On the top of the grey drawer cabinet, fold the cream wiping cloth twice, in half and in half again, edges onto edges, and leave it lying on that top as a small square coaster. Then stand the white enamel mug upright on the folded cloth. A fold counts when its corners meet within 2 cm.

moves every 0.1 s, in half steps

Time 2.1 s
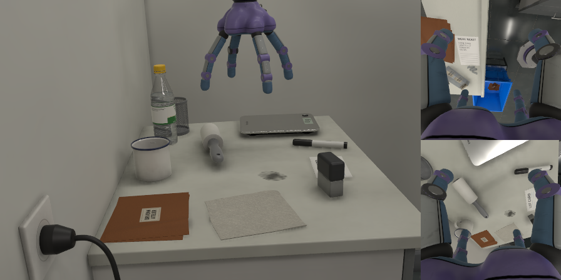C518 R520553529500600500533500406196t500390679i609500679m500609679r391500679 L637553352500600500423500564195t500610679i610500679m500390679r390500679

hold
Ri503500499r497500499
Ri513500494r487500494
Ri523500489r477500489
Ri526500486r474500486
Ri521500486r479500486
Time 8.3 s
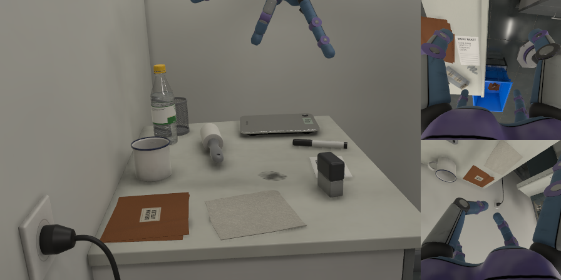C518 R525523486460573444511444418023t500479678i646500658m500521679r354500658 L637553352500600500423500564195t500610679i610500679m500390679r390500679

R550556460477498469500
R550552460477498469500
R550546460476500471500
R549542464476502471500
R547536468478502471500
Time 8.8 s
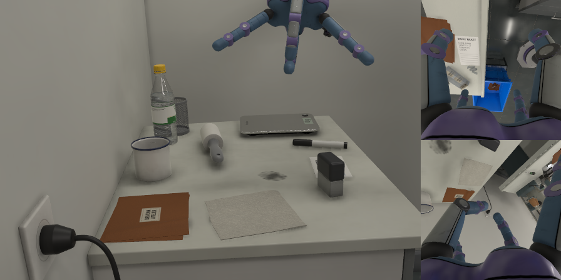C518 R537534477478569431495428430023t500479678i646500658m500521679r354500658 L637553352500600500423500564195t500610679i610500679m500390679r390500679

R531530471486500478500
R518526474493498485500
R511522476498498489500
R510522478500498489500
R506520477501498490500
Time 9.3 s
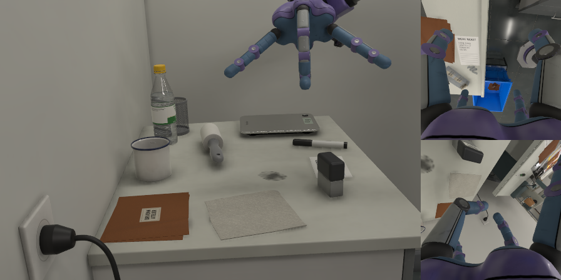C518 R544541469489566426484425436023t500479678i646500658m500521679r354500658 L637553352500600500423500564195t500610679i610500679m500390679r390500679

R491522478506496494500
R479522476513492498500
R475524474518492502500
R470526470522490504500
R463530466527488503500
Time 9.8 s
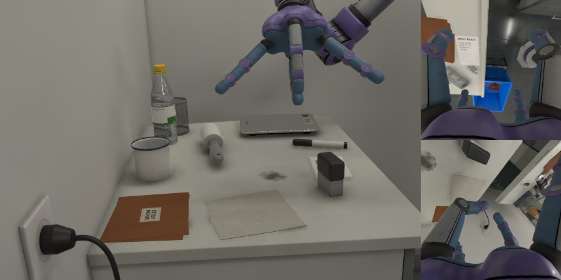C518 R538548463495576435489435425023t500479678i646500658m500521679r354500658 L637553352500600500423500564195t500610679i610500679m500390679r390500679

R455536459531486502500
R452538456532486505500
R452540456534486506500
R450540455536486506500
R451540453536486506500
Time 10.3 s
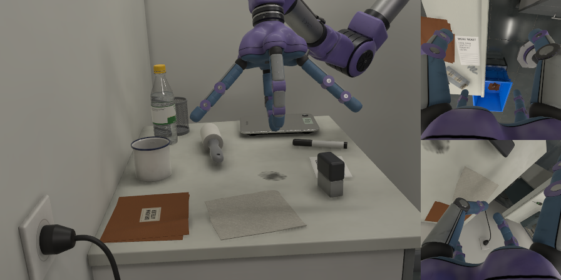C518 R527558453501590456501456410023t500479678i646500658m500521679r354500658 L637553352500600500423500564195t500610679i610500679m500390679r390500679

R450540455536486506500
R451540457534486506500
R454536461532486505500
R459532466528488506500
R467526474523492506500
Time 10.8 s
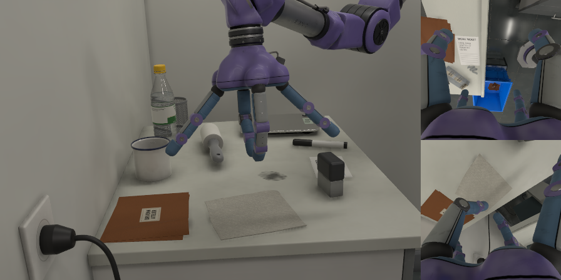C518 R515568442503599485517485403023t500479678i646500658m500521679r354500658 L637553352500600500423500564195t500610679i610500679m500390679r390500679

R474520482515496505500
R481512489511496506500
R482512491509498505500
R484512490507498505500
R485512488508496503500
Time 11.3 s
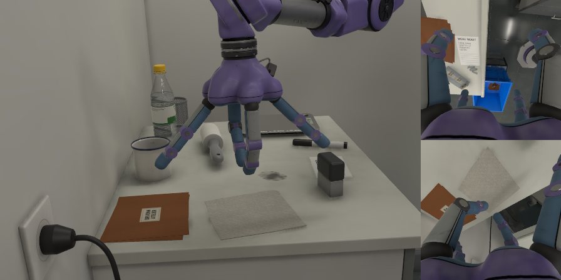C518 R511572439501600494521494402023t500479678i646500658m500521679r354500658 L637553352500600500423500564195t500610679i610500679m500390679r390500679

R483510488508496503500
R486508486508496503500
R492506493506498502500
hold
hold
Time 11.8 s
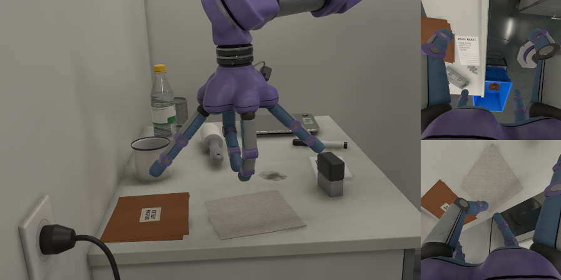C518 R509574437501600499523499403023t500479678i646500658m500521679r354500658 L637553352500600500423500564195t500610679i610500679m500390679r390500679

hold
hold
R505524510t500493500m500507500
R510548520502502501500
R515566529
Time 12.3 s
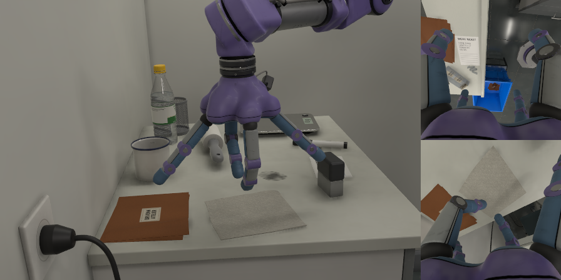C518 R510578439500600500522500403033t500473678i646500658m500526678r354500658 L637553352500600500423500564195t500610679i610500679m500390679r390500679

R513564528502504501500
R512560521
R503550510
R500536500
R500524500
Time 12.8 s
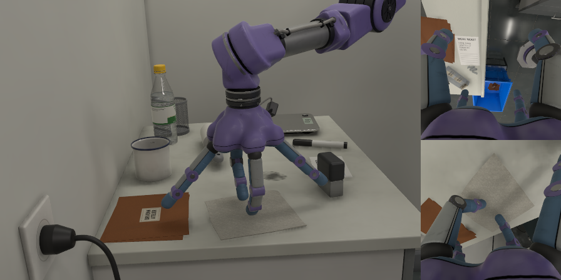C518 R512592443500600501521501402037t500472678i646500658m500528679r354500658 L637553352500600500423500564195t500610679i610500679m500390679r390500679

R500514500
hold
hold
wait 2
R500502500
R500506500
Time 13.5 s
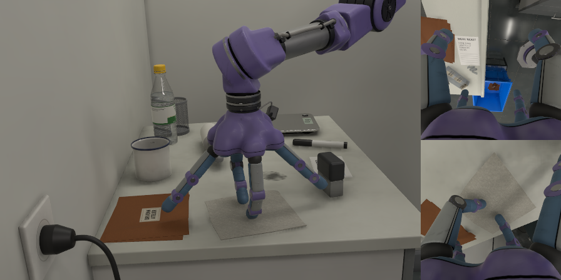C518 R512594443500600501521501402037t500472678i646500658m500528679r354500658 L637553352500600500423500564195t500610679i610500679m500390679r390500679

R501510498
R501512498498500499500
R501512498
R499500502500500500500
Rt500499501
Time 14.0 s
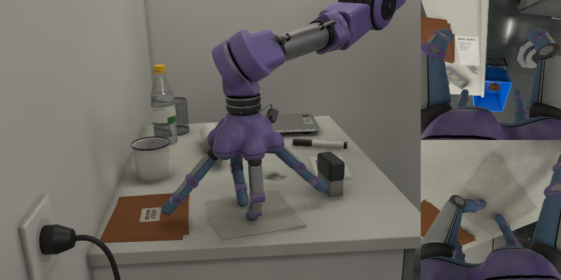C518 R512595443500600500521500402036t500472678i646500658m500528678r354500658 L637553352500600500423500564195t500610679i610500679m500390679r390500679

hold
R502500501m500501501
hold
hold
Rt500505500m500495500
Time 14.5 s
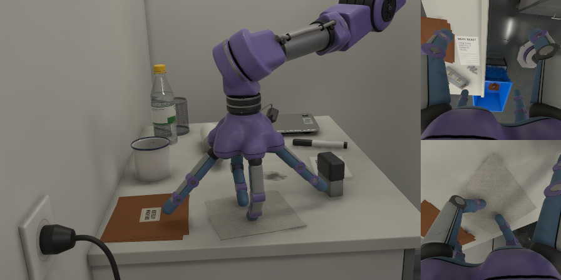C518 R512595443500600500521500402037t500472679i646500658m500528679r354500658 L637553352500600500423500564195t500610679i610500679m500390679r390500679

R500504500
Rt500505500m500495500
R500504500t500505500m500495500
Rt500505500m500496500
R502506501t500505500m500496500
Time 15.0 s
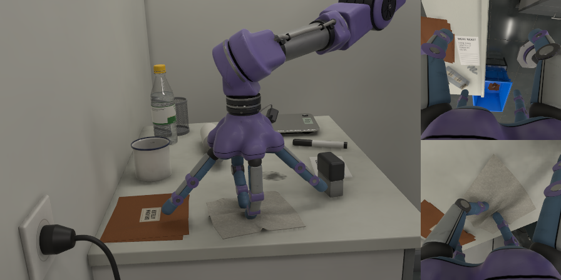C518 R512595443500600500521500402019t500481679i646500658m500519678r354500658 L637553352500600500423500564195t500610679i610500679m500390679r390500679

Rt500504500m500496500
R502504501t500504501m500496501
R502504501498500499500t500504501m500496501
Rt500504500m500496500
R502506501500500500500t500505500m500495500
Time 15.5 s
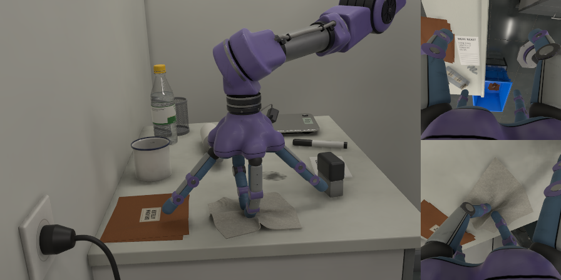C518 R512595443500600499521499402008t500488679i646500658m500514679r354500658 L637553352500600500423500564195t500610679i610500679m500390679r390500679

R500506500t500506500m500494500
Rt500503499m500496498
Rt500506497i498500502m500491495r502500502
Rt500510494i494500505m500485491r507500506
Rt500510494i490500508m500484491r510500508
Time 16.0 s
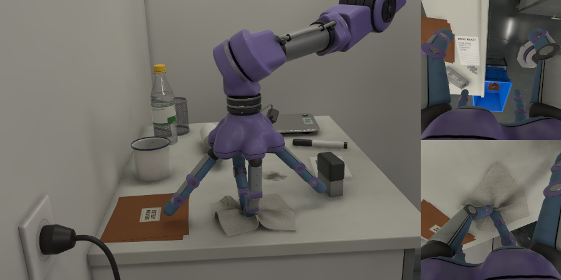C518 R512595443500600500521500402000t500493678i642500661m500510678r358500661 L637553352500600500423500564195t500610679i610500679m500390679r390500679

Rr509500507
Rt500510494i492500506r508500506
Ri492500506r508500506
Ri492500505r508500505
Ri492500505r507500504
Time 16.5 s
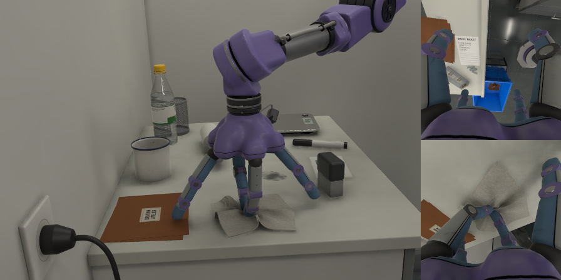C518 R512595443500600500521500402000t500492678i629500671m500509678r372500671 L637553352500600500423500564195t500610679i610500679m500390679r390500679

Ri494500504r505500503
Ri493500504r506500503
R502502501i496500502r506500503
R503486497496500499500
R504468489491500497500i498500501r504500502
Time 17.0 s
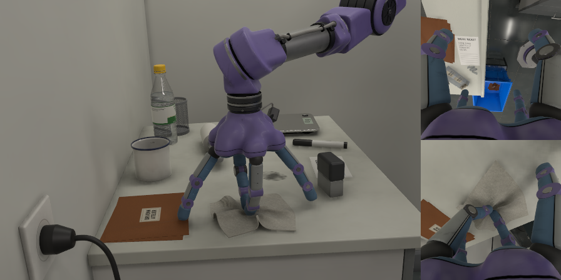C518 R512593442500600498521498402000t500492678i622500675m500509678r379500675 L637553352500600500423500564195t500610679i610500679m500390679r390500679

R502454482488500498500i497500501r504500502
R503452480488500498500
R505454479489500496500i497500501r503500501
R505456479489500496500i496500501
R504472482491500497500i497500501
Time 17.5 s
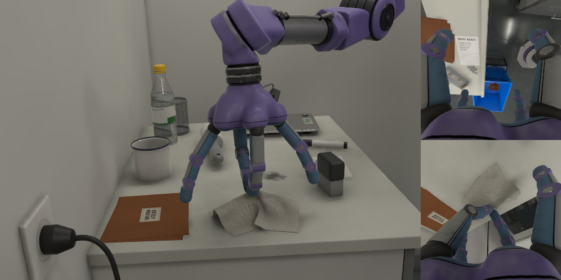C518 R514581436502599487521487403000t500492678i616500677m500509678r384500677 L637553352500600500423500564195t500610679i610500679m500390679r390500679

hold
hold
R500500500
hold
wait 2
R495492520
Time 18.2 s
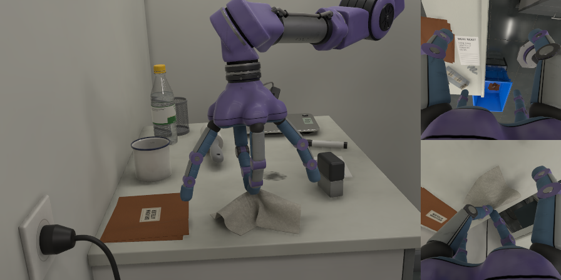C518 R514581436503599486520486403000t500492678i615500677m500509678r384500677 L637553352500600500423500564195t500610679i610500679m500390679r390500679

R490488539497500501500
R487494550496500501500
R488506551496500499500
R489514549
R490520547499500497500
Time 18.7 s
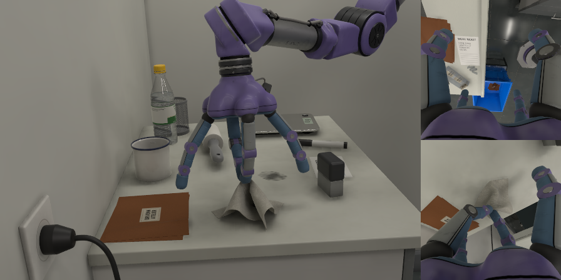C518 R511581449503599484520483404000t500492678i615500677m500509678r384500677 L637553352500600500423500564195t500610679i610500679m500390679r390500679

R490524545
R490528545
R492530542500500500500
R490532539
R492536535
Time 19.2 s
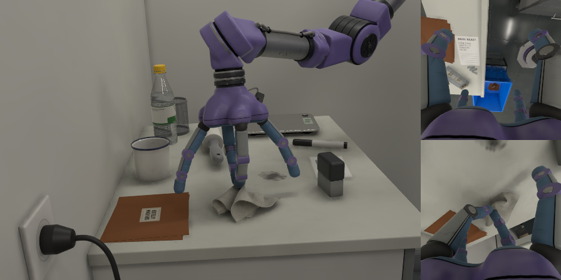C518 R508589459503599483520483404000t500492678i615500677m500509678r384500677 L637553352500600500423500564195t500610679i610500679m500390679r390500679

R492536533
R497524520
hold
hold
hold
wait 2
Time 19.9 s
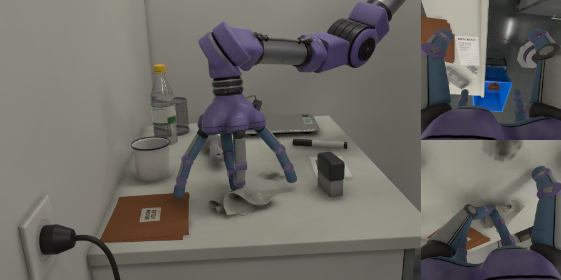C518 R508593463503599483520483404000t500492678i615500677m500509678r384500677 L637553352500600500423500564195t500610679i610500679m500390679r390500679

R502482488502500501500
R504464476506500502500
R506452466508500503500
R508456465510500501500
R506458464510500501500
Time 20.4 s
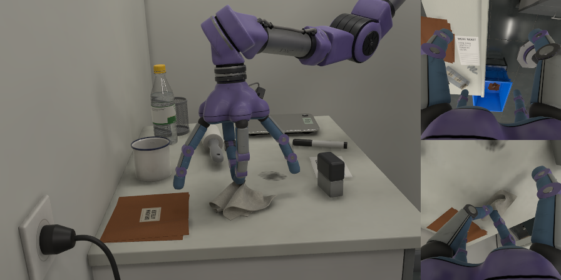C518 R509585457502599488520488403000t500492678i615500677m500509678r384500677 L637553352500600500423500564195t500610679i610500679m500390679r390500679

R510458461512500502500
R508460460516500503500
R508464460518500504500
R507476475
hold
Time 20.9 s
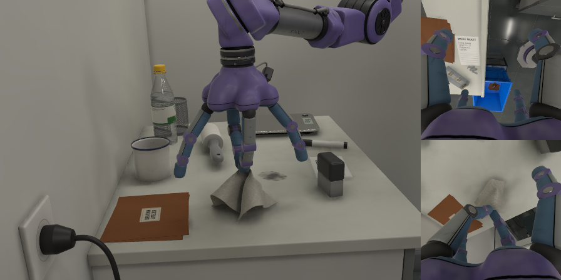C518 R511575448500600500520500402000t500492678i615500677m500509678r384500677 L637553351500600500423500564195t500610679i610500679m500390679r390500679

hold
hold
hold
hold
R499502504
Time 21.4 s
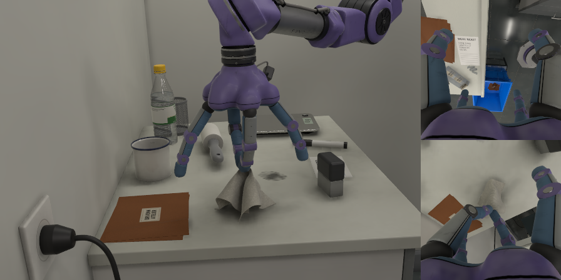C518 R511575449500600500520500402000t500492678i615500677m500509678r384500677 L637553352500600500423500564195t500610679i610500679m500390679r390500679

R502506518
R506512536
R507516547
R507516547
R505518546
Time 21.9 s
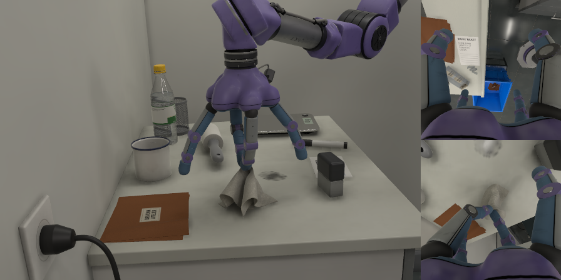C518 R512578457499600499520499402000t500492678i615500677m500509678r384500677 L637553352500600500423500564195t500610679i610500679m500390679r390500679

R503520546
R501522545503500499500
R501522540
R501514526
hold
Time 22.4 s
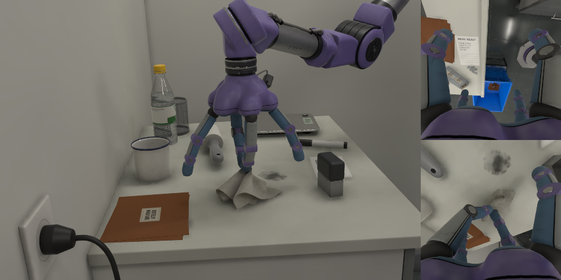C518 R513583467500600500521500402000t500492678i615500677m500509678r384500677 L637553352500600500423500564195t500610679i610500679m500390679r390500679

hold
hold
hold
hold
hold
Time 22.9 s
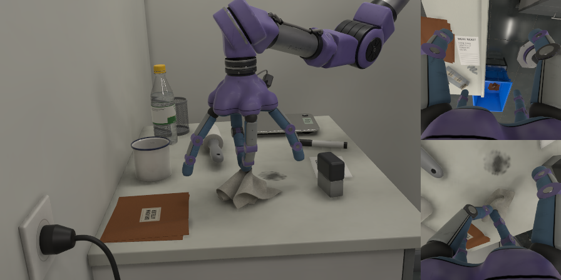C518 R513583467500600500521500402000t500492678i615500677m500509678r384500677 L637553352500600500423500564195t500610679i610500679m500390679r390500679

R497506484
R492510468
R491514459
R491516461
R491522465
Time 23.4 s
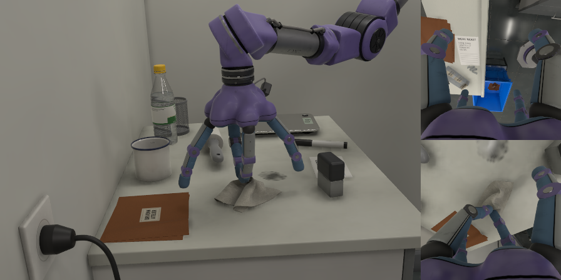C518 R511586459501600501521501402000t500492678i615500677m500508678r384500677 L637553352500600500423500564195t500610679i610500679m500390679r390500679

R490528467
R492534474
R495534479
R498522489
R499508496
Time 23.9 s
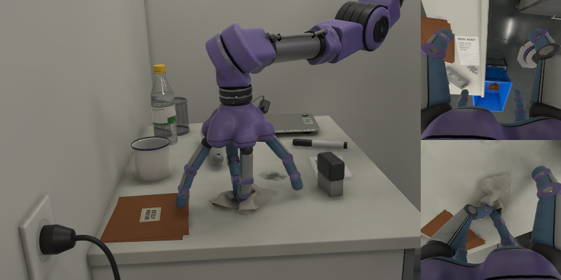C518 R509593454500600501521501402000t500492678i615500677m500508678r384500677 L637553352500600500423500564195t500610679i610500679m500390679r390500679

hold
hold
hold
R500498500t500504496i508500496m500492494r492500496
Rt500494499i517500491m500504498r483500491
R500498500t500487501i523500486m500512501r478500487
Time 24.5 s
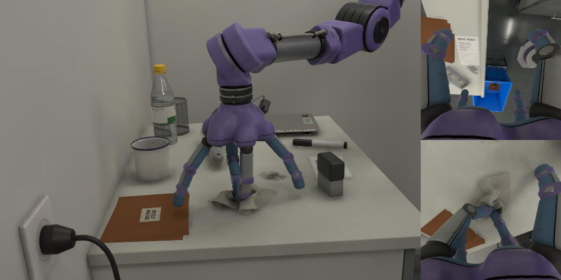C518 R509593454500600500521500402000t500492678i620500675m500508677r380500675 L637553352500600500423500564195t500610679i610500679m500390679r390500679

R500496500t500486501m500514502r481500487
R500492500t500491501i514500490r486500489
R500484500t500497500i509500493m500505501r491500493
R500476500
R498456499
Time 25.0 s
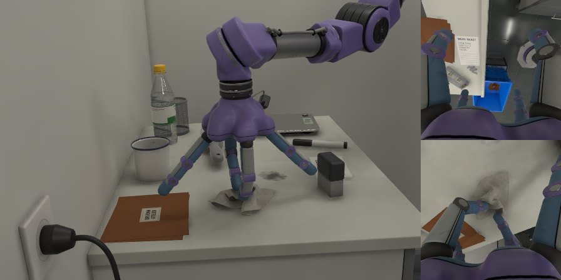C518 R509590454500600500521500402025t500478679i644500659m500522679r354500658 L637553352500600500423500564195t500610679i610500679m500390679r390500679

R499440496500504500500i502500498
R499436485498512499500i503500497
R500446475498520499500r498500498
R498466480500516500500
hold
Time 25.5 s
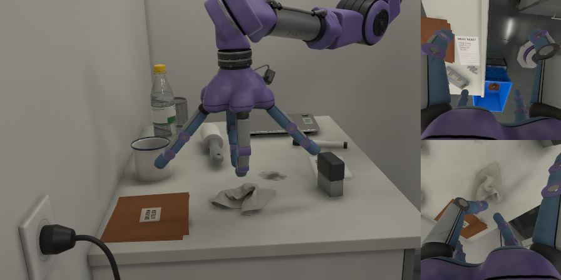C518 R509576450499600499510499401025t500478679i643500660m500522679r356500659 L637553352500600500423500564195t500610679i610500679m500390679r390500679

hold
hold
hold
R503506503500514500500t500488500m500513500
R504512506501528498500t500476500m500525500
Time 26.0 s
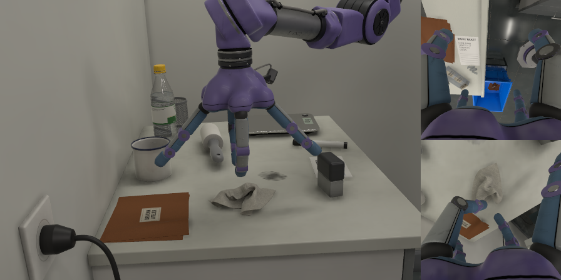C518 R509577451500600500503500400038t500471679i643500660m500528678r356500659 L637553352500600500423500564195t500610679i610500679m500390679r390500679

R506516508501534498500t500474500m500528500
R506514508500534500500t500482500
R506514508500532500500
R506514506500532500500
R506516508500534500500
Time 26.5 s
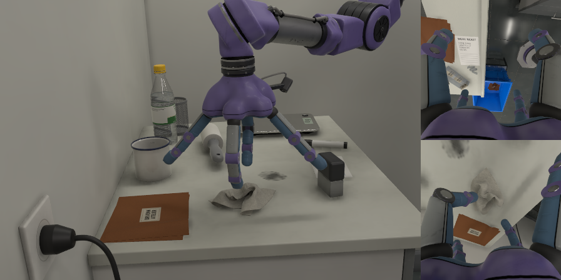C518 R511580452500600500476500403084t500448679i643500660m500552679r356500659 L637553352500600500423500564195t500610679i610500679m500390679r390500679

R506514508500534500500
R504512508500532500500
R506516508500532500500
R506514508500534500500
R506514508500534500500
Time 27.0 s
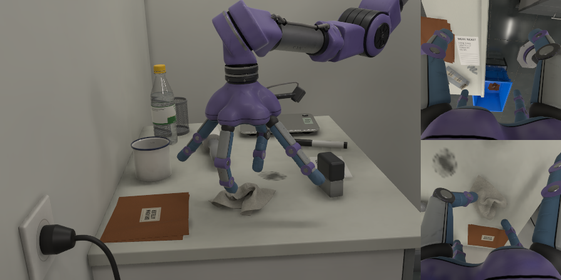C518 R512584455500600500445500416085t500448679i643500660m500552679r356500659 L637553352500600500423500564195t500610679i610500679m500390679r390500679

R506514508501532498500
R506514508501532498500
R504512506500532500500
R506514506500532500500
R506516508500534500500
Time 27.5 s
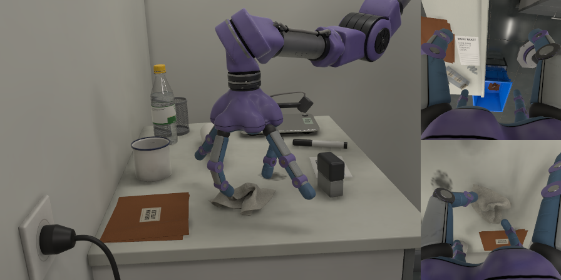C518 R514588456500600500425500434085t500448679i643500660m500552679r356500659 L637553352500600500423500564195t500610679i610500679m500390679r390500679

R506514508500532500500
R502508505500520500500
hold
hold
hold
R499510502
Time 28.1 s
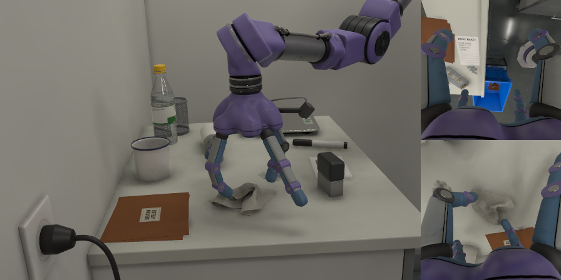C518 R514590457500600500416500446085t500448679i643500660m500552679r356500659 L637553352500600500423500564195t500610679i610500679m500390679r390500679

R501518503
R501522503
R500516500
hold
hold
